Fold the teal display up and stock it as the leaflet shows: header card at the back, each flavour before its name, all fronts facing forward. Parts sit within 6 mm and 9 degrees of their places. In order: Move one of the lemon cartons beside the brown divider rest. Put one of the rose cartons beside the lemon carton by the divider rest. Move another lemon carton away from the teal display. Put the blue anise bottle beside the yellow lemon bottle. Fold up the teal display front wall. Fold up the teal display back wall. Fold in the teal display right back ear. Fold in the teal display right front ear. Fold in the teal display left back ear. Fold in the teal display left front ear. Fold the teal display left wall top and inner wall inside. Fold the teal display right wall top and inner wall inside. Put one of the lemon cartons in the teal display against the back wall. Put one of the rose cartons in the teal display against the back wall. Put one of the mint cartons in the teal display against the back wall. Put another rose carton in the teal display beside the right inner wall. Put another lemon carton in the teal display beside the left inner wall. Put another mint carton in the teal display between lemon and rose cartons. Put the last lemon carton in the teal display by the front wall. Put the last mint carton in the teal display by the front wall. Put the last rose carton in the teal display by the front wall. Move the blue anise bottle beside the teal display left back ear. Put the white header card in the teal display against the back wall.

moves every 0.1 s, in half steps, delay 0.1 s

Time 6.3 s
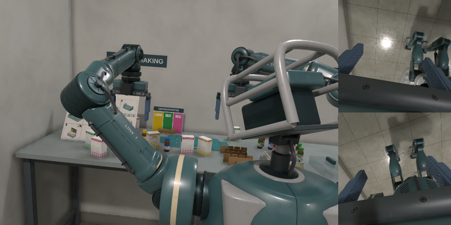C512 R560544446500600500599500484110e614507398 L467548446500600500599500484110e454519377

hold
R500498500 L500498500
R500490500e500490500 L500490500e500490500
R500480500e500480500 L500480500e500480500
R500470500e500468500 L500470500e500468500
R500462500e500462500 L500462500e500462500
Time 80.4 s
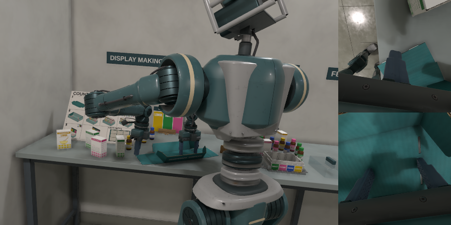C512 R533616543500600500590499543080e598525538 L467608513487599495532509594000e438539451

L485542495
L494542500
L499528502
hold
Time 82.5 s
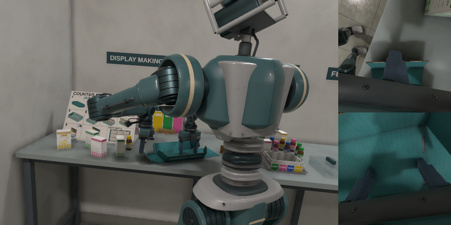C512 R533616543500600500590500543081e598525538 L473607516491600496481502598000e441542453

L519534511503470500500e513516509
L509550505
L503548503498506499500
L500544503500516497500
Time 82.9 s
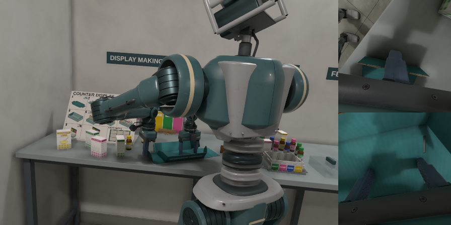C512 R533616543500600501590499543081e598525538 L477611518492600497459499591000e444545455

L505544504497528497500
L509522508497538500500
L516506511498544499500
L525506514498544496500
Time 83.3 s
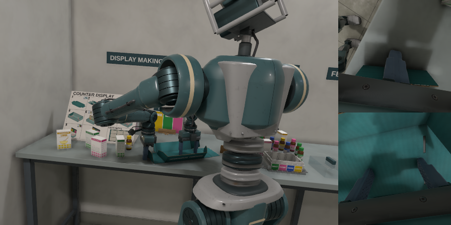C512 R533616543500600501590499543081e598525538 L477616518493600497476501597000e445547455

L522506511498534496500
L518506507500524497500
L515502505500518497500
L513500503498516496500
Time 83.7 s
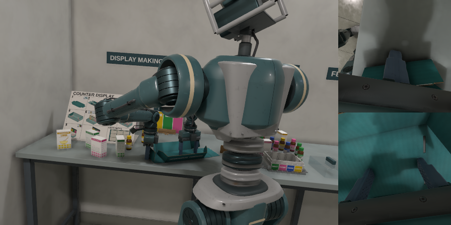C512 R533616543500600501590499543081e598525538 L479616520492600498500502600000e446547457

L510492503498518496500e498488506
L510484503498522496500
L515476505498528496500
L517474504498536496500
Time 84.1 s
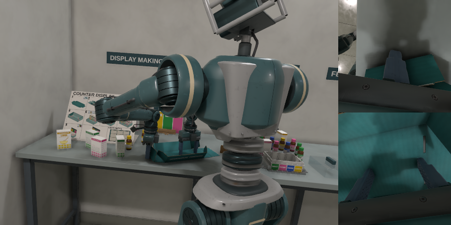C512 R533616543500600500590499543081e598525538 L480615520493600498512503599000e446545458

L523474507500544494500
L528478508498548493500
L533480510499554492500
L536482510499558492515
